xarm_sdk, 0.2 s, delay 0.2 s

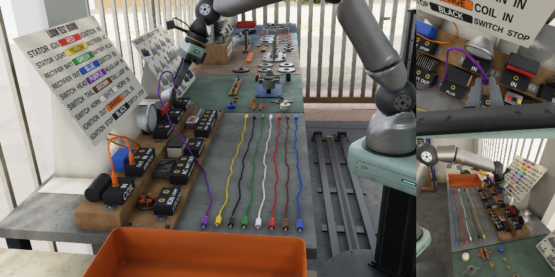R 504 -457 200, 44 -20 -88, -42 -91 0, 10. Base. Camera 1241 560 527, -59 -71 -39, -75 65 -5
arm.set_servo_cartesian([504.3, -457.0, 199.5, 180.0, -28.9, -24.7])
arm.set_gripper_position(78)
base.move(0.0, 0.0, 0.0)

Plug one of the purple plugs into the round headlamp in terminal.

arm.set_servo_cartesian([561.4, -455.1, 159.1, 180.0, -38.6, -37.8])
arm.set_gripper_position(4)
base.move(-0.1, -0.1, 0.0)
